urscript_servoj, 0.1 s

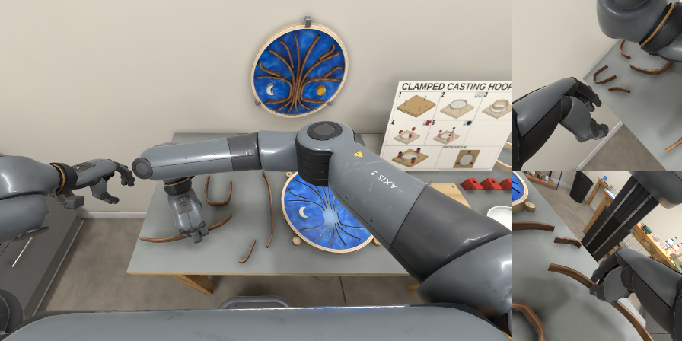R joints 80 0 -84 72 116 -94 -114, 337 148 47, -6 -2 -100, -94 -32 7, 1, tips 16 39 123, 24 57 124, 6 57 124, -13 42 57. L joints 57 124 -97 142 41 -17 52, 413 357 135, 0 0 -100, -97 26 0, 38, tips 17 -20 124, 26 -74 125, 6 -74 125, -13 -40 67. Torso joints 745. Base. Camera 124 -1 610, 59 -1 -81, -2 -100 0
servoj([1.3883, -0.0078, -1.4672, 1.2483, 2.0243, -1.6396, -1.9826]) # right
rq_move(252) # right
set_thumb([0.016, 0.039, 0.123]) # right
set_index([0.024, 0.057, 0.124]) # right
set_middle([0.006, 0.057, 0.124]) # right
set_ring([-0.013, 0.042, 0.057]) # right
servoj([0.9993, 2.1652, -1.6988, 2.4847, 0.7106, -0.3001, 0.8998]) # left
rq_move(154) # left
set_thumb([0.017, -0.020, 0.124]) # left
set_index([0.026, -0.074, 0.125]) # left
set_middle([0.006, -0.074, 0.125]) # left
set_ring([-0.013, -0.040, 0.067]) # left
set_torso([0.745])
set_base([0.000, 0.000, 0.0000])

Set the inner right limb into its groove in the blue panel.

servoj([1.4132, 0.1073, -1.4397, 1.3858, 2.0735, -1.6112, -1.8922]) # right
rq_move(255) # right
set_thumb([0.021, 0.067, 0.110]) # right
set_index([0.023, 0.042, 0.118]) # right
set_middle([0.006, 0.046, 0.118]) # right
set_ring([-0.013, 0.041, 0.057]) # right
servoj([1.0016, 2.1622, -1.7026, 2.4845, 0.7015, -0.3024, 0.9072]) # left
set_thumb([0.017, -0.019, 0.124]) # left
set_torso([0.746])
set_base([0.000, 0.000, 0.0001])
